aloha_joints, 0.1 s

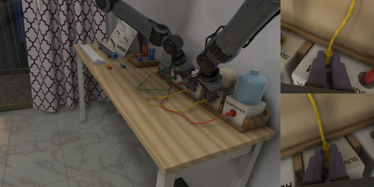R joints 38 35 -98 84 -8 -35 110, 419 -120 58, 42 22 -88, 2 97 25, 13. L joints 13 16 -60 75 -7 -41 73, 422 -3 58, 41 -29 -86, 2 95 -31, 14. Torso joints 653. Base. Camera -189 -661 415, 43 80 -43, 89 -44 7
[0.232, 0.274, -1.043, 1.312, -0.125, -0.707, 1.271, 0.14, 0.668, 0.605, -1.710, 1.462, -0.136, -0.609, 1.917, 0.14, 0.653, 0.000, 0.000, 0.000]

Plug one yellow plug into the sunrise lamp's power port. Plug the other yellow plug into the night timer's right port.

[0.227, 0.279, -1.048, 1.320, -0.114, -0.709, 1.269, 0.00, 0.663, 0.607, -1.713, 1.466, -0.123, -0.613, 1.913, 0.00, 0.653, 0.000, 0.000, 0.000]
